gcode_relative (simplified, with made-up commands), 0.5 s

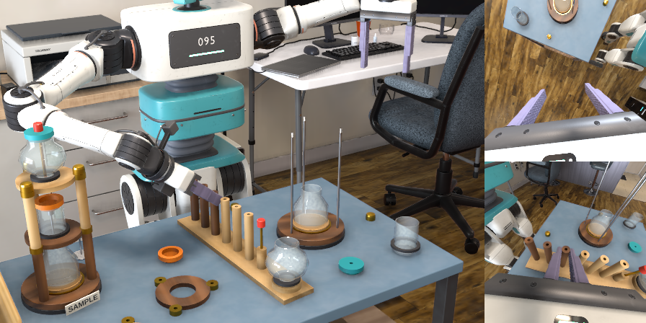R 446 -147 108, -17 74 -65, 98 21 -1, 19. L 400 380 329, 0 0 -100, -87 -50 0, 100. Base. Camera 1709 -756 779, -81 44 -39, 49 87 -2

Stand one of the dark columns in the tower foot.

T1 G91 G1 X0.2 Y0.1 Z40.7 A0.0 B0.0 C0.0 S10.0
